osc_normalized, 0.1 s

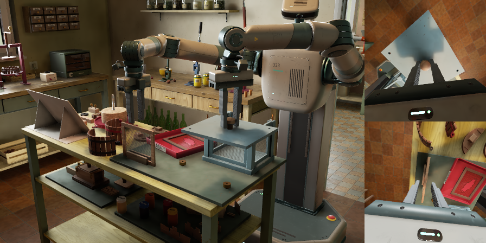R 753 -327 191, 0 0 -100, -100 1 0, 40. L 742 92 255, 0 0 -100, 89 -46 0, 32. Base. Camera 1662 681 611, -72 -62 -31, -65 76 -1

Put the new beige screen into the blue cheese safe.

[0.000, 0.001, -0.048, 0.000, 0.000, 0.000, 0.38, 0.000, 0.000, 0.000, 0.000, 0.000, 0.000, 0.76, 0.000, 0.000, 0.000]
